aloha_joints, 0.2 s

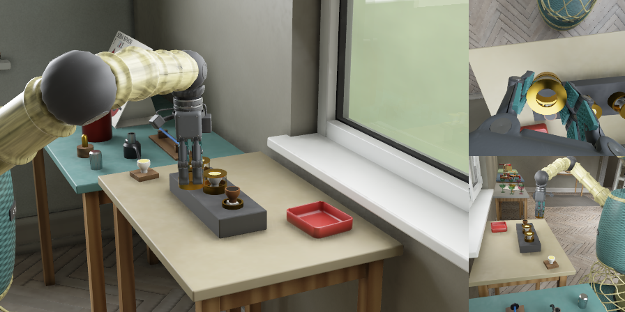R joints 130 33 68 115 -60 -79 -104, 605 -32 149, 2 0 -100, 5 100 0, 56. Torso joints 426. Camera 579 -1669 746, 7 94 -32, 100 -8 -1
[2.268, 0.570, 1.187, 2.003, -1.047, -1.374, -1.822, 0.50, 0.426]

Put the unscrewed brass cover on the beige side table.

[2.266, 0.592, 1.147, 2.087, -1.069, -1.317, -1.695, 0.42, 0.424]
